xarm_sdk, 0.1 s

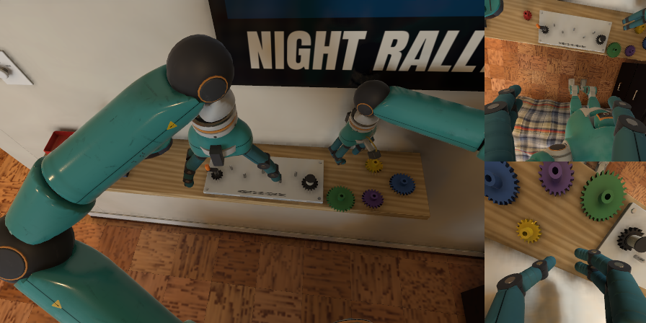R 595 -42 918, 7 3 -100, -43 90 0, 28, tips 0 -23 145, 12 22 146, -12 22 146. L 380 220 1194, 0 0 -100, 0 -100 0, 126, tips 0 75 145, 12 -74 147, -12 -74 147. Camera 124 134 1663, 51 13 -85, 6 -99 -11
right.set_servo_cartesian([595.4, -41.8, 918.2, -179.7, 4.0, -154.6])
right.set_gripper_position(187)
right.move_thumb(0.0, -22.9, 145.3)
right.move_index(11.5, 21.9, 146.4)
right.move_middle(-11.5, 21.9, 146.4)
left.set_servo_cartesian([380.5, 220.2, 1194.0, 180.0, 0.0, 0.0])
left.set_gripper_position(850)
left.move_thumb(0.0, 75.1, 145.4)
left.move_index(11.5, -74.1, 146.5)
left.move_middle(-11.5, -74.1, 146.5)

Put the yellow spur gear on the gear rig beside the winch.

right.set_servo_cartesian([593.5, -50.9, 919.2, -179.7, 4.0, -154.6])
right.set_gripper_position(190)
right.move_thumb(0.0, -23.4, 145.1)
right.move_index(11.5, 22.3, 146.5)
right.move_middle(-11.5, 22.3, 146.5)
